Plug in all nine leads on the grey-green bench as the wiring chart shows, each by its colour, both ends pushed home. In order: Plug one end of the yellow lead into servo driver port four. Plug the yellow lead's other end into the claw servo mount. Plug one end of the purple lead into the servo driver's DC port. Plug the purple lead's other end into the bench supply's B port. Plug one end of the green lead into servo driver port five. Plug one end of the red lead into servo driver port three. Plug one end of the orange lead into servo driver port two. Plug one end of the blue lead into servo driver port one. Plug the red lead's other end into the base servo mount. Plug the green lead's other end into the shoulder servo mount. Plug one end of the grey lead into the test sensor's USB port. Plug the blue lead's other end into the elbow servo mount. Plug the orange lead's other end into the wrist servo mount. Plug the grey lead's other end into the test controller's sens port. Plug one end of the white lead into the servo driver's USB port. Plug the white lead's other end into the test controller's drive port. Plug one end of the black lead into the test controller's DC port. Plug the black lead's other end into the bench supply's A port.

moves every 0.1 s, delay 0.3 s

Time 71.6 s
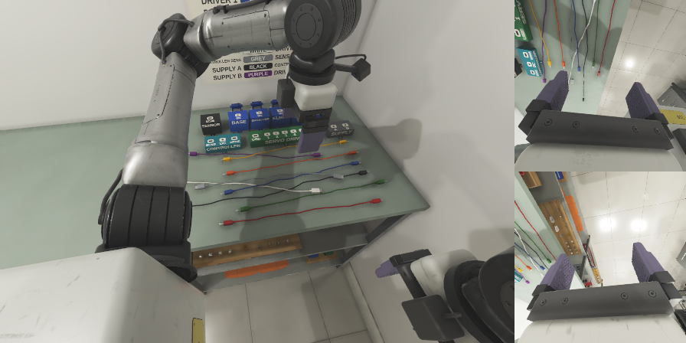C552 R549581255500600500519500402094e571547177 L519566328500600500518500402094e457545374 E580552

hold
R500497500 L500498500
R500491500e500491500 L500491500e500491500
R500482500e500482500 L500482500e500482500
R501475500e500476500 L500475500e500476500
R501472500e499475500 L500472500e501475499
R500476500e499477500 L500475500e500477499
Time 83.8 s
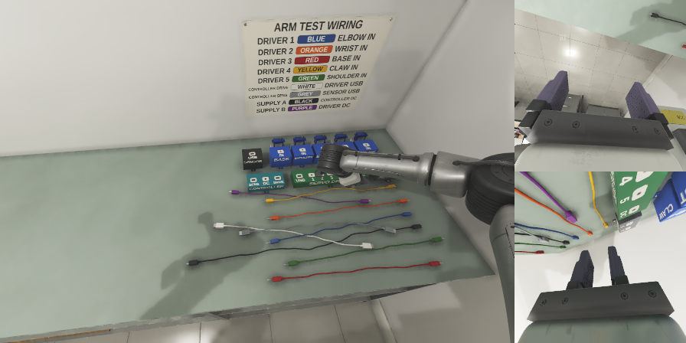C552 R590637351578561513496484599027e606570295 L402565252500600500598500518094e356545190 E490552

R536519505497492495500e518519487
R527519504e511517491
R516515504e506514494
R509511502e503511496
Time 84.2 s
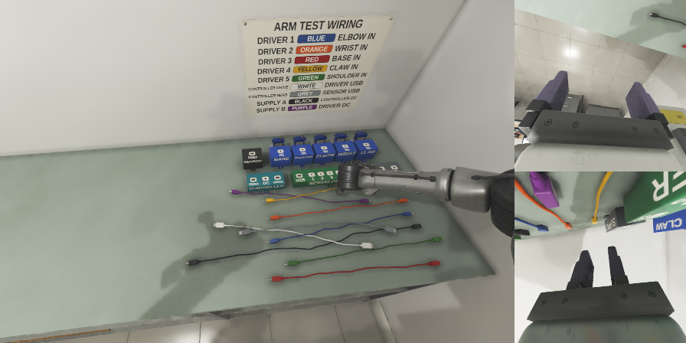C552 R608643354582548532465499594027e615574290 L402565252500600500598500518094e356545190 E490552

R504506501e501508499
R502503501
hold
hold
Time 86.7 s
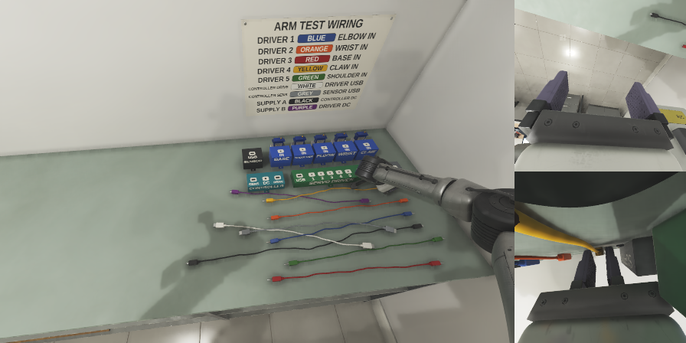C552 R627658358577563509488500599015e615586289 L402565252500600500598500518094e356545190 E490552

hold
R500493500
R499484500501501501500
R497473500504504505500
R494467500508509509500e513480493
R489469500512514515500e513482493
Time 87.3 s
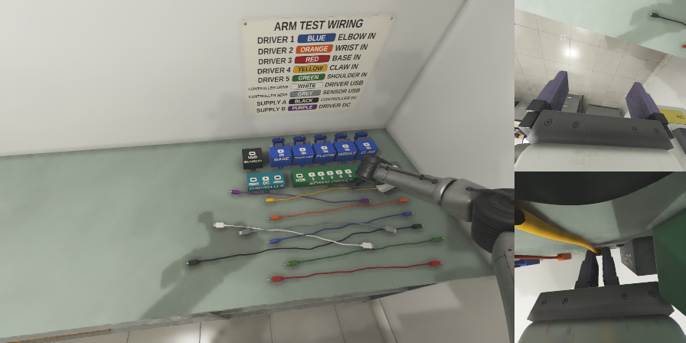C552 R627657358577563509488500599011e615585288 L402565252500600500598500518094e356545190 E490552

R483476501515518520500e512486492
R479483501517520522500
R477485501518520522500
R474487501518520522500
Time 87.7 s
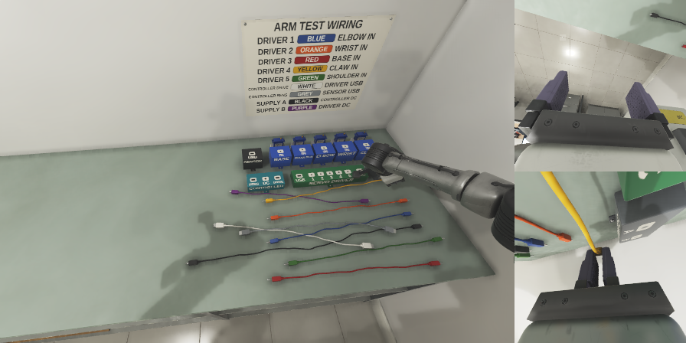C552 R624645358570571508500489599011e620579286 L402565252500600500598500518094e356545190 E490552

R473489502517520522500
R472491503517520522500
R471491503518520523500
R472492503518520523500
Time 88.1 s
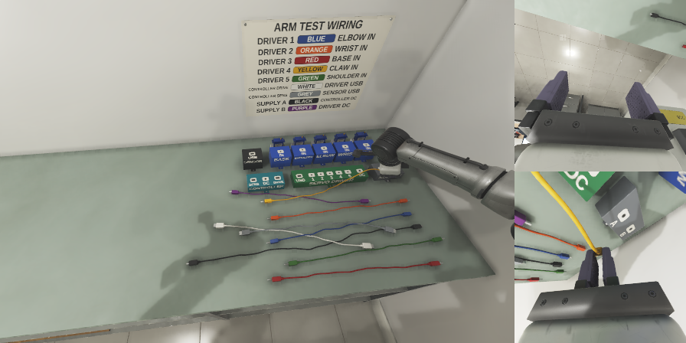C552 R615639359547587511534470589011e625576282 L402566252500600500598500518094e356545190 E490552

R472492504518520522500
R471493504517520522500
R470493505518519522500
R471495505518519522500e507503492
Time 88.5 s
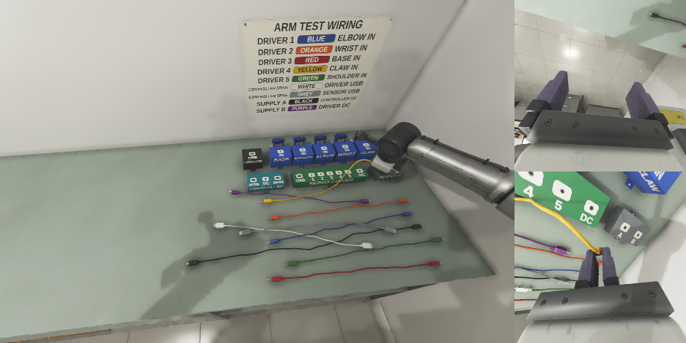C552 R603635360523594524567467566011e630577277 L402566252500600500598500518094e356545190 E490552

R472496505518519522500
R473499506516518520500
R474502507514516518500
R477511510509511512500
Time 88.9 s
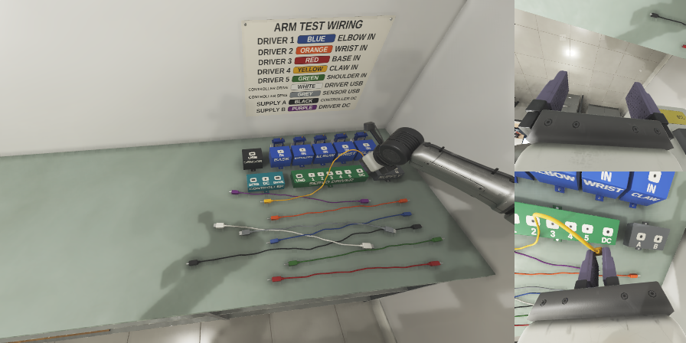C552 R591632362503590544591479536011e633579273 L402565252500600500598500518094e356545190 E490552

R482518511505506507500
R490518509
R496513505501501501500
R500507503
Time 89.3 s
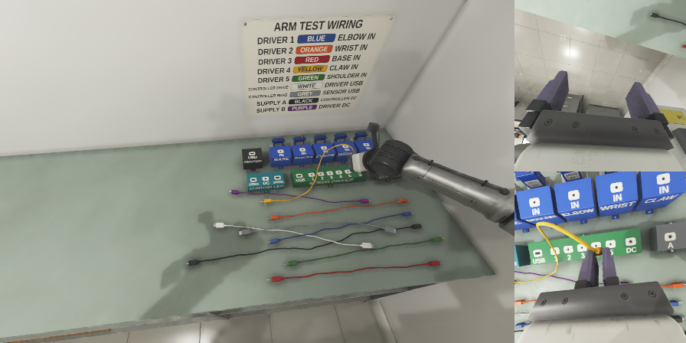C552 R580633365494579561599498513011e633582273 L402565252500600500598500518094e356545190 E490552

hold
hold
hold
R500505500
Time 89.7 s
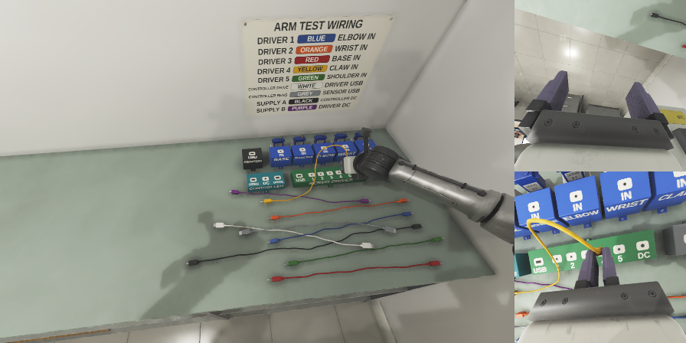C552 R578639368493578562599500510011e630586276 L402565252500600500598500518094e356545190 E490552

R500510500
R500513500
R500511500
R500509500
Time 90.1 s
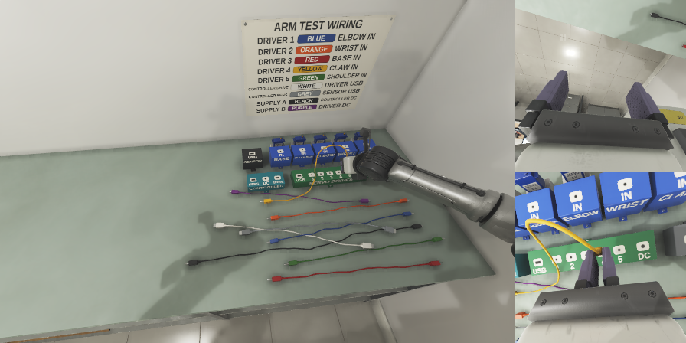C552 R578640368493578562599500510011e630586276 L402565252500600500598500518094e356545190 E490552

R500508500
R500508500
R500508500
R500506500
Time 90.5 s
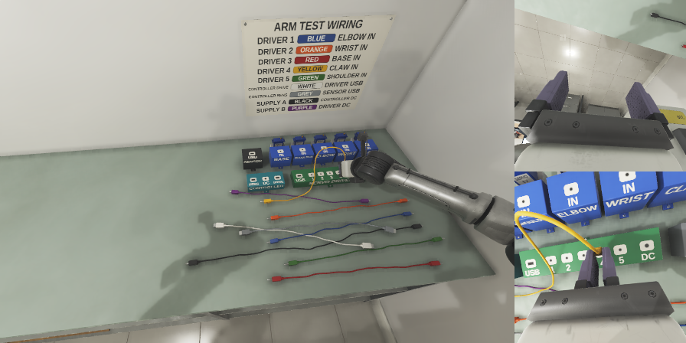C552 R578644368493578562599500510011e629588276 L402565252500600500598500518094e356545190 E490552

R500506500
hold
hold
R500501500
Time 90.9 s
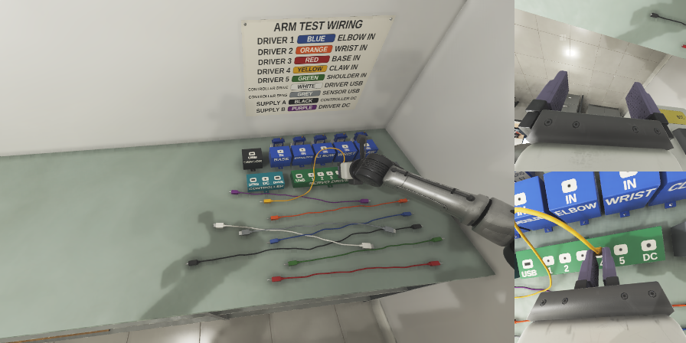C552 R578646368493577563599500510011e629589276 L402565252500600500598500518094e356545190 E490552

R500496499
R500495499
R501496498
R501500499
R500503499
R500506500
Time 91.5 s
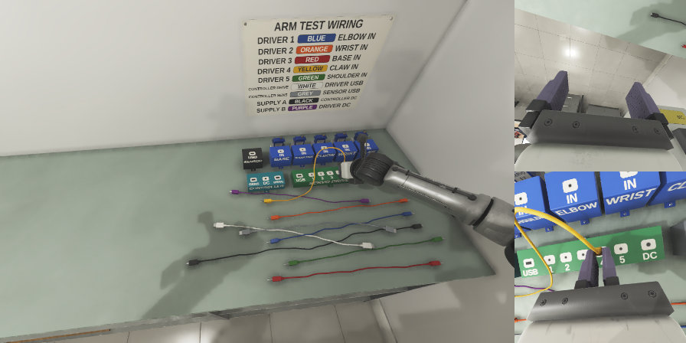C552 R578645367493578562599500510011e629588276 L402565252500600500598500518094e356545190 E490552

R500507500e499499501
hold
hold
hold
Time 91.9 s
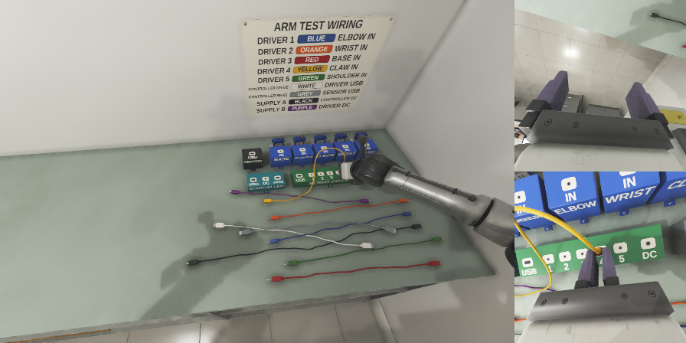C552 R578646367493578563599500510011e629589276 L402565252500600500598500518094e356545190 E490552

hold
R501506498
R501509497
R501510497499500499500
R501509497
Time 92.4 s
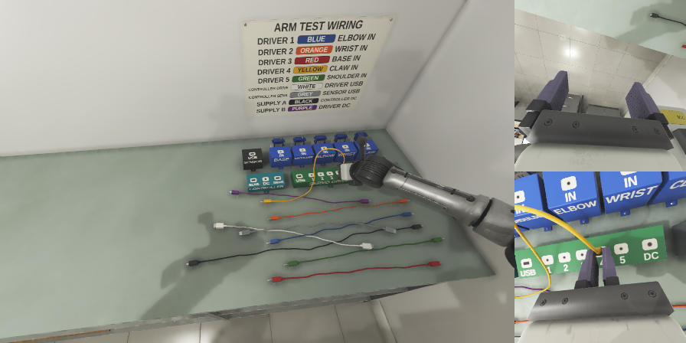C552 R578647367493577563599501511011e629589276 L402566252500600500598500518094e356545190 E490552

R501510497
R501511497
R501511497
hold
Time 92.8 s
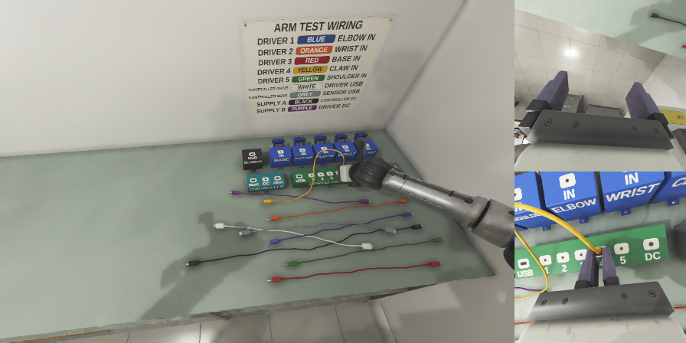C552 R578648367493577564599500511011e629589275 L402566253500600500598500518094e356545190 E490552

hold
R501504497
R501501496498500500511
hold
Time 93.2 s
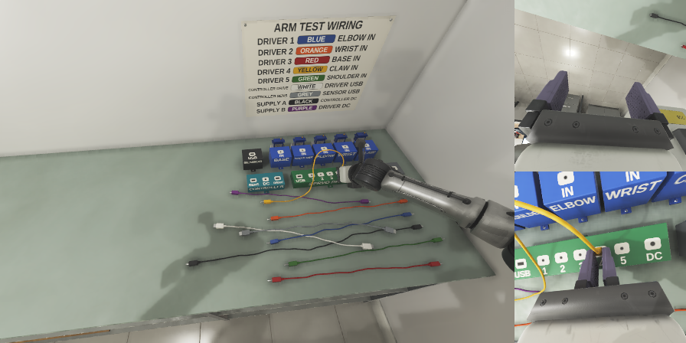C552 R578649367493577564599500511011e629590275 L402566253500600500598500518094e356545190 E490552

R501500497
R501500497499500499500
hold
R500500500
R500499500
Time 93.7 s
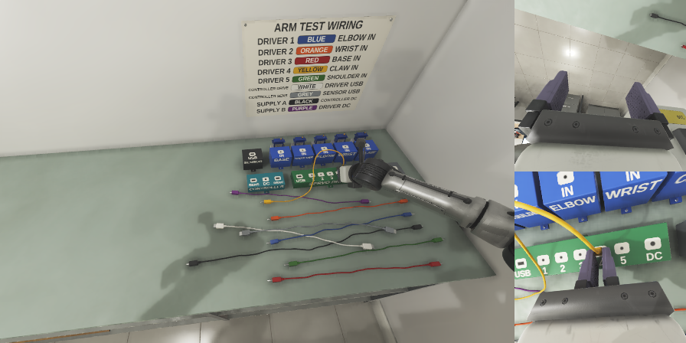C552 R578650367493577563599500511014e629590275 L402565253500600500598500518094e356545190 E490552

R500494495
R500488489499501501500
R497480482496504504500
R493475477493507508504
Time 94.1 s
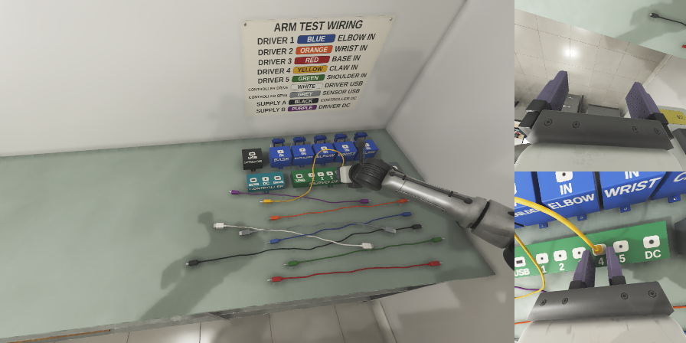C552 R578649366493578563599500511022e629590275 L402565252500600500598500518094e356545190 E490552

R486478477488512513500
R480486480483517518500
R475492484480519521500
R472494487479520521500e491498511
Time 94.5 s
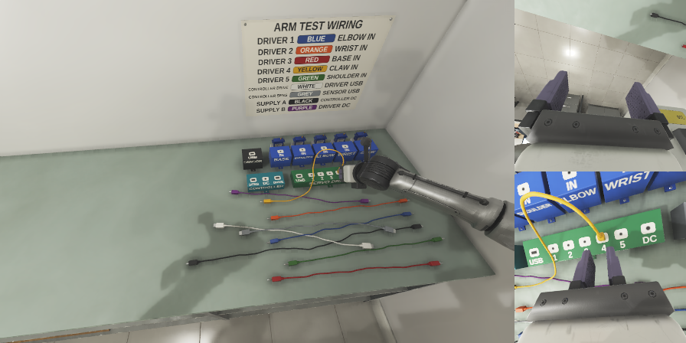C552 R577642360492580559600506506022e632586272 L402565252500600500598500518094e356545190 E490552

R472497488479520521500
R472497489480519521500
R471499489480519521500
R471499490480519520500
